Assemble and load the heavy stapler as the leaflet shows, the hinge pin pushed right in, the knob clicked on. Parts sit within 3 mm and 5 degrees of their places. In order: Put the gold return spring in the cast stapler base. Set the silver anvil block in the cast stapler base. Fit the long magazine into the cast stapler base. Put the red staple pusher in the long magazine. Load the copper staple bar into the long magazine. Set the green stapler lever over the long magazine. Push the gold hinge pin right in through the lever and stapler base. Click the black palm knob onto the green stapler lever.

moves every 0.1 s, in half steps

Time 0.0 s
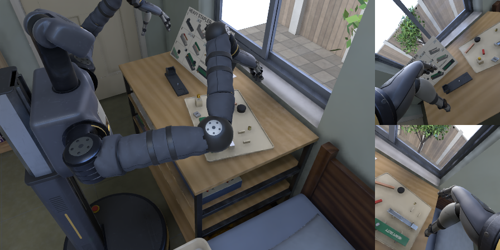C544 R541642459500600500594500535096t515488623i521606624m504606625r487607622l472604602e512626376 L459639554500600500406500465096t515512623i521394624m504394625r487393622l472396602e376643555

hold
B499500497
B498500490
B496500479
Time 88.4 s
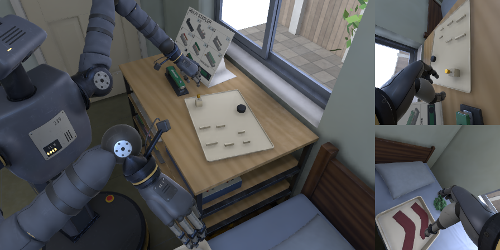C544 R490642328500600500584500446096t515488623i521606624m504606625r487607622l472604602e407626301 L500692525524593527424500565026t515482624i515425626m506457574r490460566l479461559e423586518

L530504445511544490500i500499500
L522508457508532493500
L512512475504520495500
L506512487502510496500
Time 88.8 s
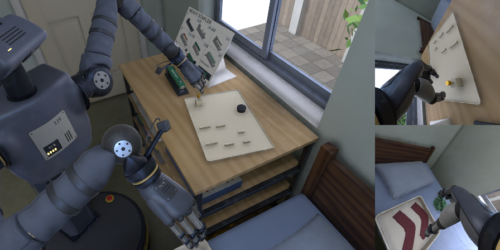C544 R490642328500600500584500446096t515488623i521606624m504606625r487607622l472604602e407626301 L505694517534590526440499580027t515482624i515424626m506457574r490460566l479461559e425589520

L502508496l500500501
hold
hold
L500500500
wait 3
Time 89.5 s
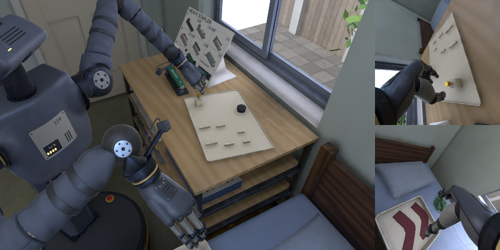C544 R490642328500600500584500446096t515488623i521606624m504606625r487607622l472604602e407626301 L505695517534590526440500580027t515482624i515424626m506457574r490460566l479461560e425590522

L500504500t500496500i500505500
L500508500499502502500t500495500i500506500
L498516499t500495500
L498522499t500495500i500506500
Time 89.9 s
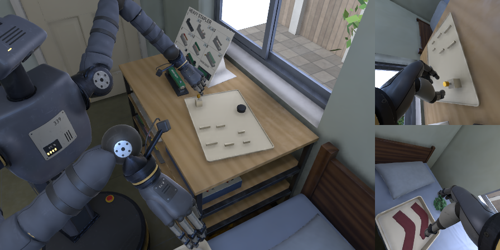C544 R490642328500600500584500446096t515488623i521606624m504606625r487607622l472604602e407626301 L505697517534591525441499581020t515478624i516429626m506457574r490460566l479461560e426592522

L500526500498500499500t500496500i500506500
L500524500t500496500i500506500
L500516500t500496500i500506500
L500510500t500495500i500507500
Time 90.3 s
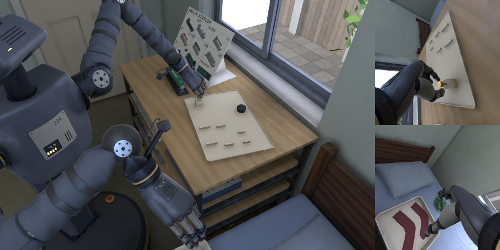C544 R490642328500600500584500446096t515488623i521606624m504606625r487607622l472604602e407626301 L505702517534591525441500581011t515473625i516437626m506457574r490460566l479461560e426596525

Lt500495500i500507500
Lt500495500i501507500
L498500499t500495500i501507500
Lt500497499i501505498
